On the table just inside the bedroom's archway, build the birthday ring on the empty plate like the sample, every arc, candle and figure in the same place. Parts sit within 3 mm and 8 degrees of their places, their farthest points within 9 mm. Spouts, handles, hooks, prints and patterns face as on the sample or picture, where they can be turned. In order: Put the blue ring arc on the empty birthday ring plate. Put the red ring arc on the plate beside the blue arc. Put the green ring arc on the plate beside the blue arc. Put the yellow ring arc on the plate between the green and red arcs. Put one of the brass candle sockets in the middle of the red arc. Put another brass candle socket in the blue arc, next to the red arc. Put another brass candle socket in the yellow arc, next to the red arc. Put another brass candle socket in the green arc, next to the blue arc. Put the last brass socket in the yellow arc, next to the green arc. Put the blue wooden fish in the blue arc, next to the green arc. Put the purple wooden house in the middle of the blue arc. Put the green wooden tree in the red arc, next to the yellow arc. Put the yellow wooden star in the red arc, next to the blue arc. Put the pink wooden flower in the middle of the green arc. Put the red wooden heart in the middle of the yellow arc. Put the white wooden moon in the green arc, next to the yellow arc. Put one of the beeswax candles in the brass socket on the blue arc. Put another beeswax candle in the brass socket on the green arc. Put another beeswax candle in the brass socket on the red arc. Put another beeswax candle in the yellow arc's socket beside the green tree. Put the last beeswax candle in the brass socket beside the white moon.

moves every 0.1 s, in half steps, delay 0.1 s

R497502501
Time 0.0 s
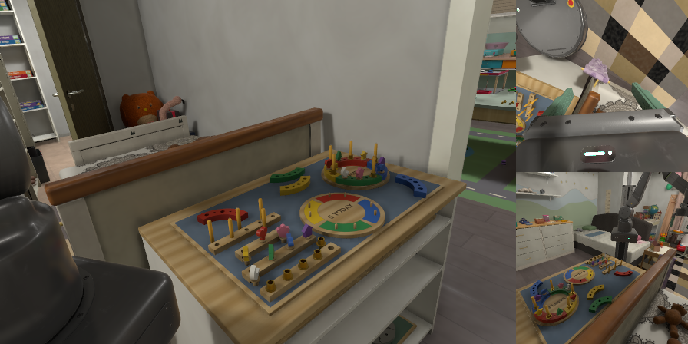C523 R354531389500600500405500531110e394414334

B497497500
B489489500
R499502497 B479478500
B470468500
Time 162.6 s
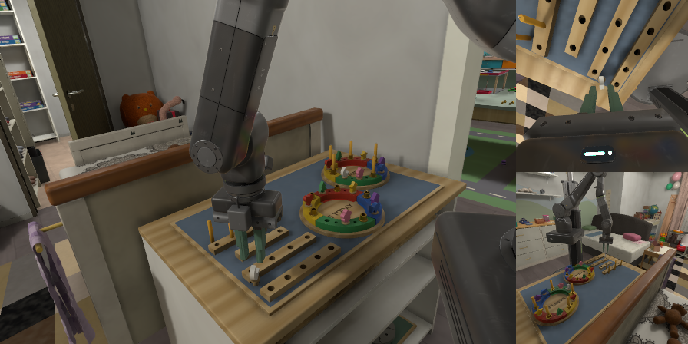C523 R490589364500600500594500467021e504442341

R502502501
hold
hold
hold
R502514501500498500500
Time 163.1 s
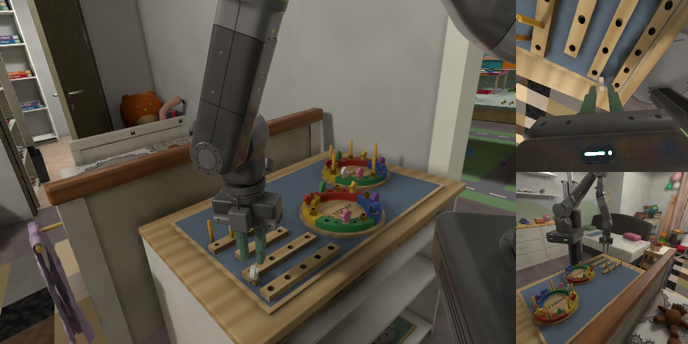C523 R490590365500600500594500467021e504443341

R501528503
R501536503500498500500
R502536501
R501530498
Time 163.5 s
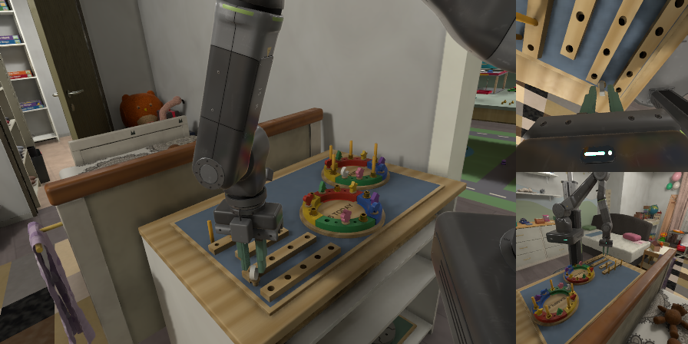C523 R490597365500600500595500468021e501447343

R500520500
R502510501
hold
hold
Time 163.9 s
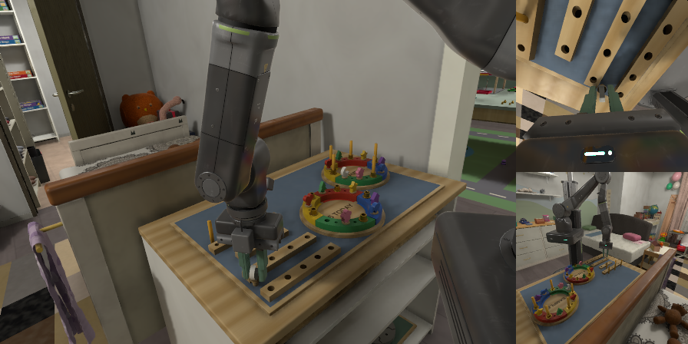C523 R490601365500600500595500468021e498452344

R501498498500500500479
hold
hold
hold
hold
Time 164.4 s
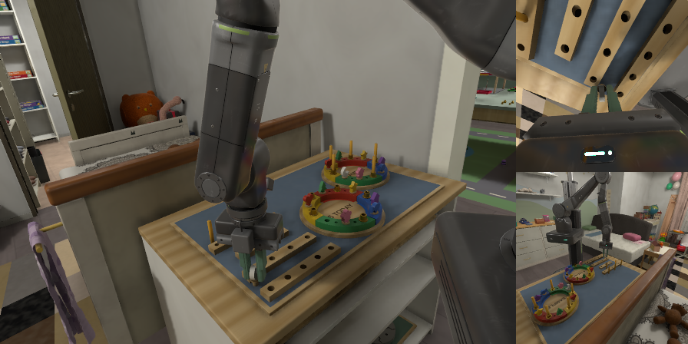C523 R490600365500600500595500468009e498452344

hold
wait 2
R502482501
R503464503
R516456513500504500500
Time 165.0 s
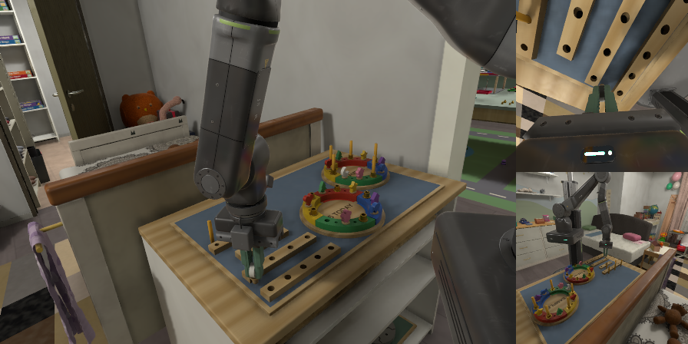C523 R490597365500600500595500468009e500448343

R530458527500508500500
R549468545500512500500
R562482561500518500500
R569492566500524500500
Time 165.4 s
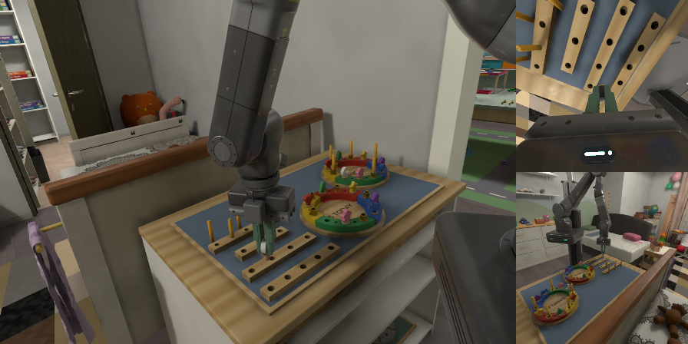C523 R500590374500600500591500460009e509442350

R571496566500528500500
R571496566500530500500
R571496566501530498500
R569496566501530498500
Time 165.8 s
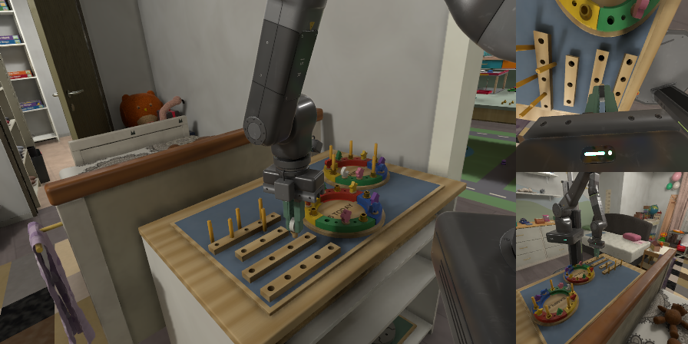C523 R515589389500600499580500440009e520441364

R565498564502530501500
R560500556502526501500
R552500548501522498500
R539504537501516498500
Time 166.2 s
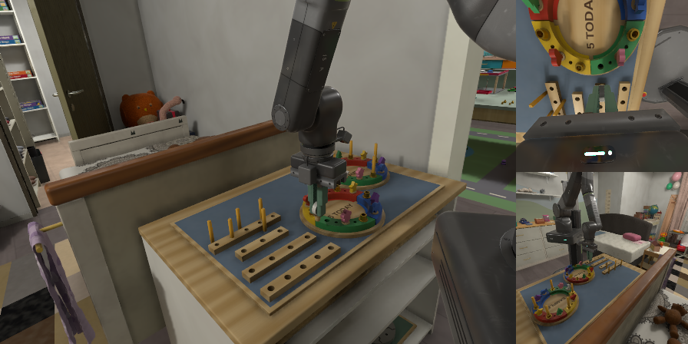C523 R528589402500600500566500425009e530442374

R528508526500510500500
R516508513500506500500
R506506502
R501506498
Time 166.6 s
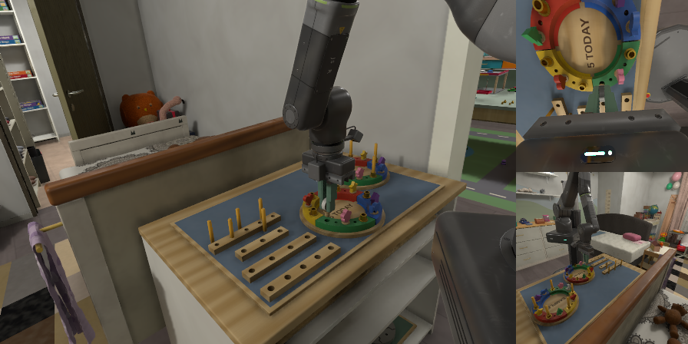C523 R532591406500600499562500422009e532444378

R501506498
hold
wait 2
R501498498500498500500
R501498498500494500500
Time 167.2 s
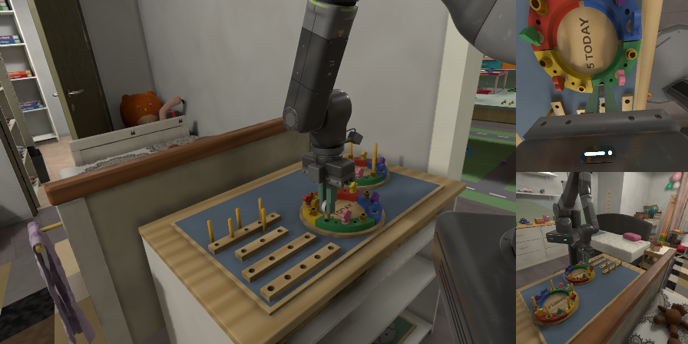C523 R532592405500600500562500422009e532445378

R501500498502494501500
R501504498
R501506498
R501508498
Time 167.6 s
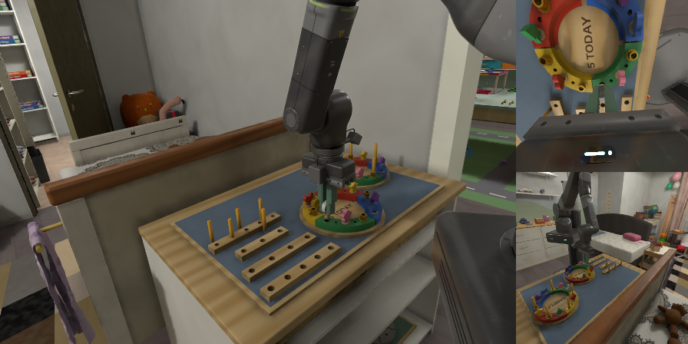C523 R532593405500600500565500424009e531445379

R501510498
R501510498
R500508500
R500510500
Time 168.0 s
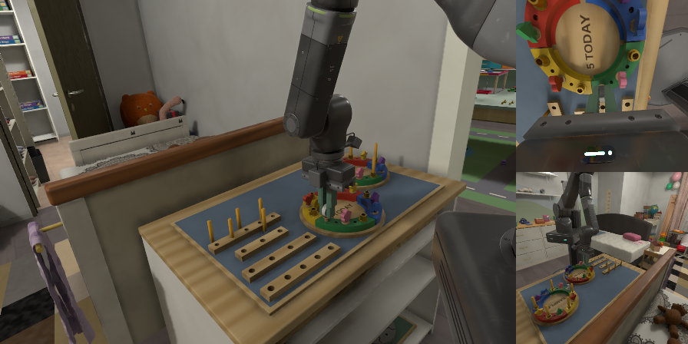C523 R532595405500600500565500424009e531447380

R501510498
R501510498
R501508498
hold
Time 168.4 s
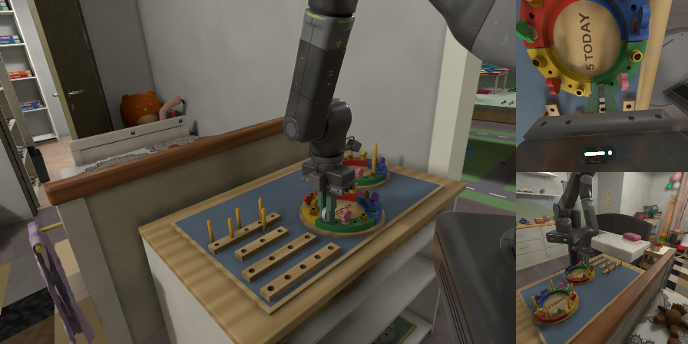C523 R532597405500600500565500424009e530449381

hold
R501502498
R501500498500500500512
R501498498
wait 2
R503496499
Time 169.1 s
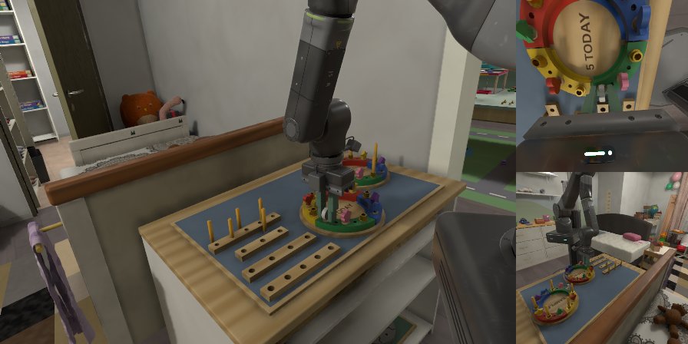C523 R532597405500600500565500424021e530449381

R503478499
R498458499
R485446500
R467446502
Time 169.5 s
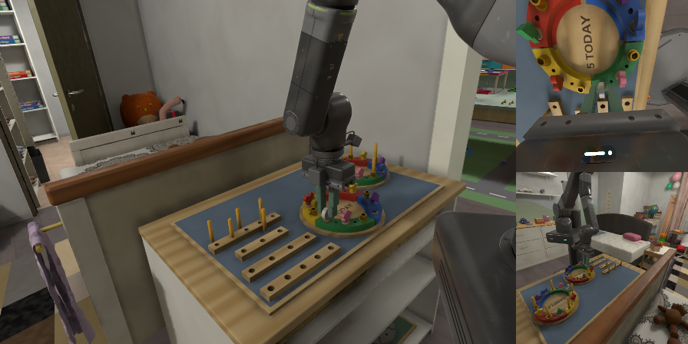C523 R531591405500600500565500424021e532442376

R438460506
R415480508
R408492509
R410498510
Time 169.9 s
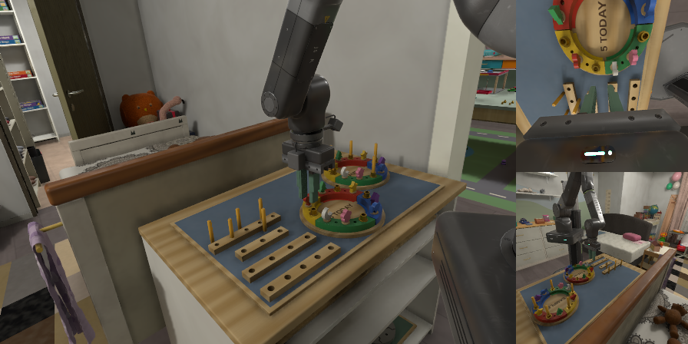C523 R516584407500600500565500424021e526441370

R420500507
R431502505
R447506505
R462508504
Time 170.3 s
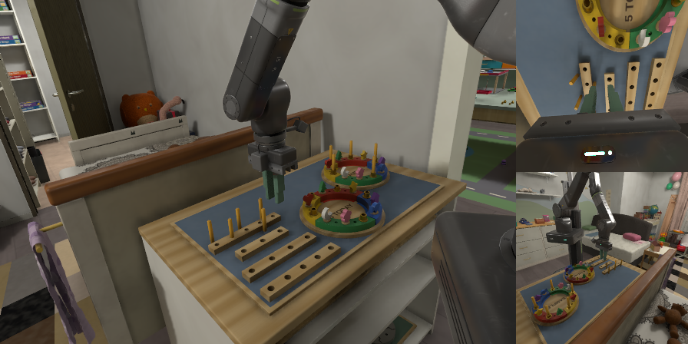C523 R499584409500600500565500424021e519445368

R480508501
R496506500
R500504500
R500504500
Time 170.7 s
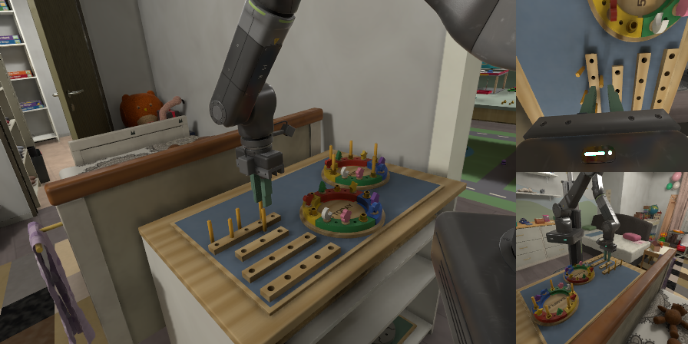C523 R496586409500600500565500424021e517447368

hold
R503500499
hold
hold
R501514498
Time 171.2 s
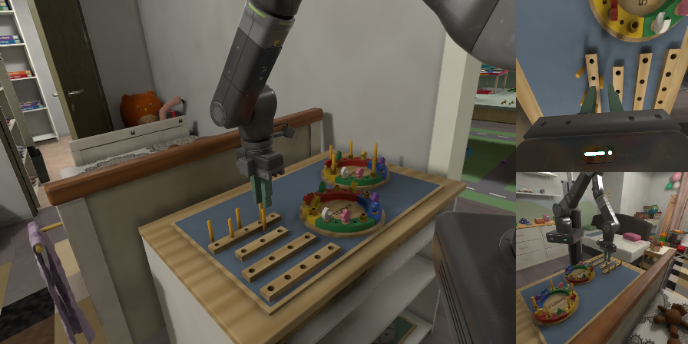C523 R496587409500600500565500424021e517447368

R500530500500498500500
R502538501
R502536501
R503530499
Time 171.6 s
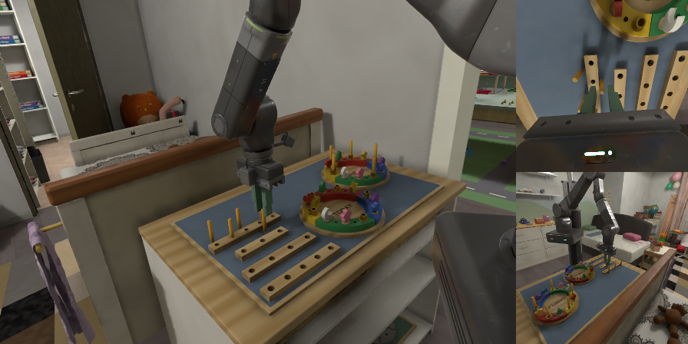C523 R496593410500600500566500425021e515452370

R501520498
R501508498
hold
R501498498500500500479
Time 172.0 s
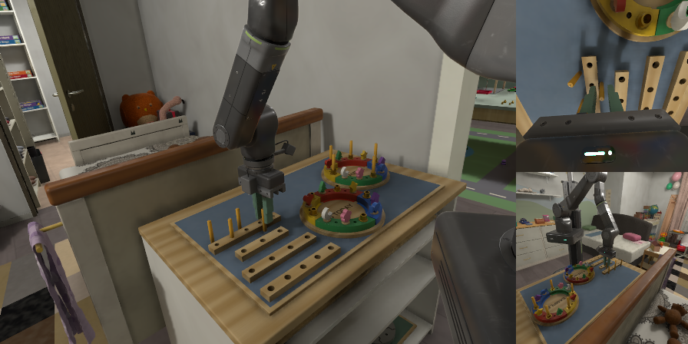C523 R496597409500600500566500424021e513455372

hold
hold
hold
hold
hold
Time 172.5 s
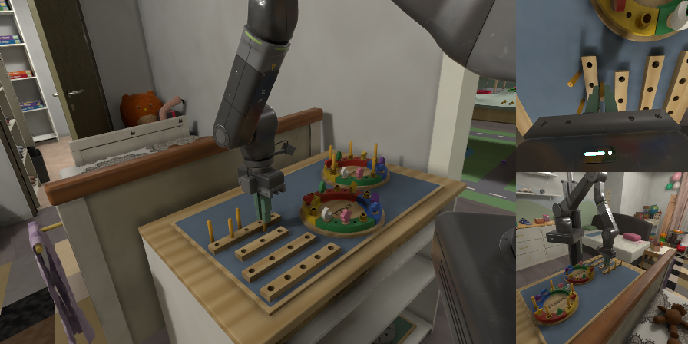C523 R495597409500600500566500424008e513455372

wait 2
R502482501
R502462501
R501442498
R507432498
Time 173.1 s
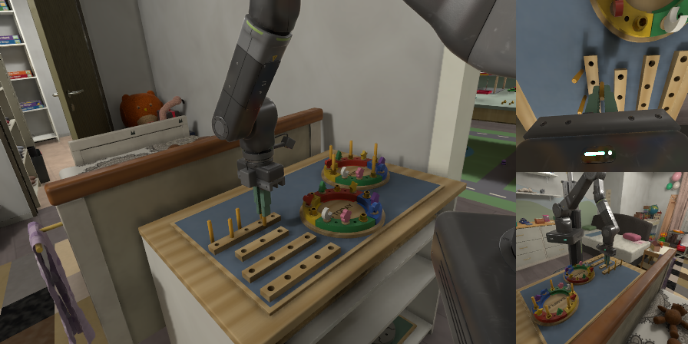C523 R496590410500600500566500424008e516450369

R531436508
R560450517
R579468523
R590484527
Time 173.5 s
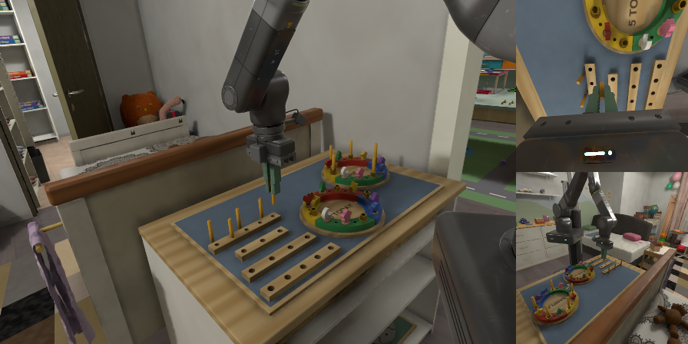C523 R504579412500600500566500424008e523442368

R594492528
R594496528
R594496528
R595496527
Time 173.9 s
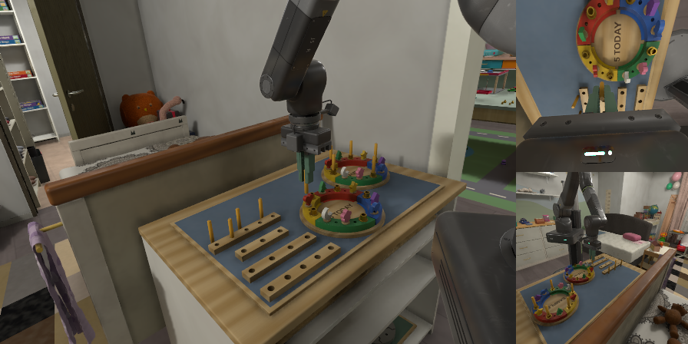C523 R527578419500600500566500424008e537438375

R595496527
R595496527
R592498528
R590500527
